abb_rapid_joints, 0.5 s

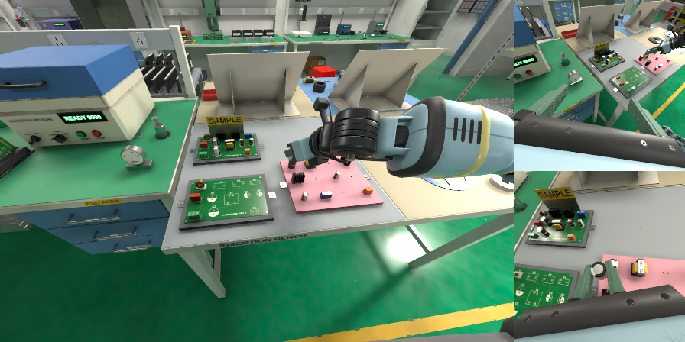R joints 127 45 -94 115 -126 60 60, 605 -132 108, 66 26 -70, 37 -93 0, 23. L joints 44 60 49 127 -78 97 -9, 392 410 287, 71 -48 -52, -62 -77 -13, 110. Torso joints 318. Base. Head -3 45. Camera 223 -5 421, 70 -4 -71, -6 -100 0
T_ROB_R: MoveAbsJ [127.0,44.9,-94.4,115.3,-126.1,59.8,60.0], vmax, fine, tool0;
T_ROB_R: g_MoveTo 23.4;
T_ROB_L: MoveAbsJ [44.3,60.2,49.3,127.2,-77.6,96.7,-9.2], vmax, fine, tool0;
T_ROB_L: g_MoveTo 110.0;
Set_torso [318.1];
Set_base [0.0,0.0,0.0];
Set_head [-3.2,45.3];

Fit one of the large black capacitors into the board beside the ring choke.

T_ROB_R: MoveAbsJ [127.3,31.6,-94.6,109.0,-107.9,44.9,29.7], vmax, fine, tool0;
T_ROB_R: g_MoveTo 0.3;
Set_base [0.0,-0.1,0.0];
Set_head [-3.1,45.3];
